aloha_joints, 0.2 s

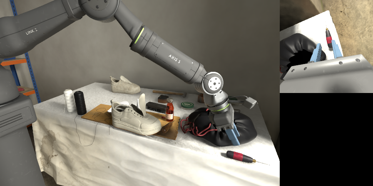R joints 62 79 45 -15 29 -138, 382 -742 687, 11 -47 -88, -99 1 -13, 36. Camera -187 -683 1036, 83 45 -34, 47 -88 -4
[1.084, 1.377, 0.787, -0.257, 0.504, -2.417, 0.32]

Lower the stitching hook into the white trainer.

[1.082, 1.387, 0.779, -0.275, 0.506, -2.400, 0.32]
